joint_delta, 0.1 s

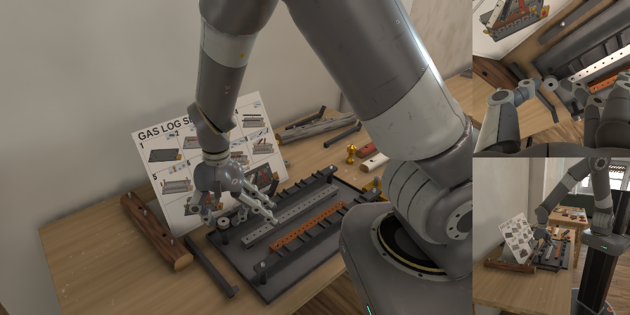R joints -7 30 -49 129 28 43 99, 382 -243 89, 0 0 -100, -100 4 0, 37, tips 0 -32 176, 30 121 160, 0 29 178, -30 123 159. Torso joints 755. Base. Camera 347 351 644, -1 -84 -54, -100 5 -6

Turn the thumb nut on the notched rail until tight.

R559470571498438472288501t500499500i500503498m500500500r500502498 B500500500
